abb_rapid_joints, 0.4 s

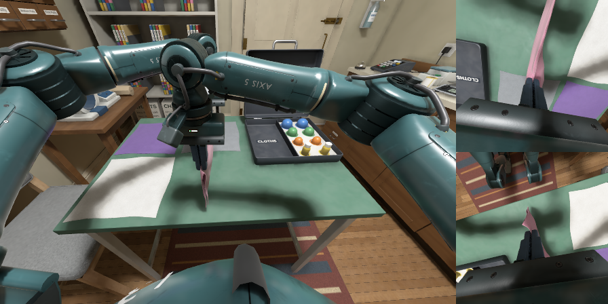R joints 100 -2 -80 87 -80 100 -95, 367 96 161, -1 0 -100, -10 100 0, 2. L joints 107 21 -98 69 -74 94 -127, 549 115 160, 0 0 -100, -10 99 0, 2. Torso joints 261. Base. Head 6 40. Camera 114 8 419, 76 7 -65, 10 -100 0
T_ROB_R: MoveAbsJ [100.0,-2.0,-79.9,87.2,-79.8,100.1,-94.6], vmax, fine, tool0;
T_ROB_R: g_MoveTo 2.2;
T_ROB_L: MoveAbsJ [107.2,21.3,-98.0,69.2,-74.1,94.0,-126.8], vmax, fine, tool0;
T_ROB_L: g_MoveTo 2.1;
Set_torso [261.5];
Set_base [0.0,0.0,0.0];
Set_head [5.6,40.2];

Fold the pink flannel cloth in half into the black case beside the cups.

T_ROB_R: MoveAbsJ [100.6,-4.8,-79.8,81.2,-80.3,100.4,-99.2], vmax, fine, tool0;
T_ROB_L: MoveAbsJ [107.3,22.0,-98.1,66.1,-74.7,94.8,-129.2], vmax, fine, tool0;
T_ROB_L: g_MoveTo 0.0;
Set_base [0.0,-0.1,0.0];
